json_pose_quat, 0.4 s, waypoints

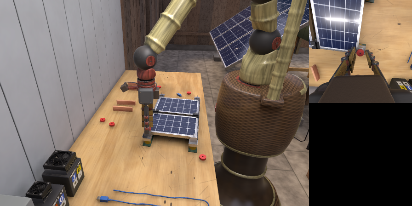R 427 443 86, 0 0 -100, -34 94 -1, 35. Base. Camera 136 1117 584, 32 -82 -47, -93 -36 -1
{"arm": {"position": [0.427, 0.443, 0.086], "rotation": [0.001, -0.170, 0.985, -0.002], "gripper": 0.035}, "base": [0.000, 0.000, 0.000]}

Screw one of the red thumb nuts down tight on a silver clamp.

{"arm": {"position": [0.428, 0.443, 0.086], "rotation": [0.001, -0.121, 0.993, 0.001], "gripper": 0.014}, "base": [0.000, 0.001, 0.000]}
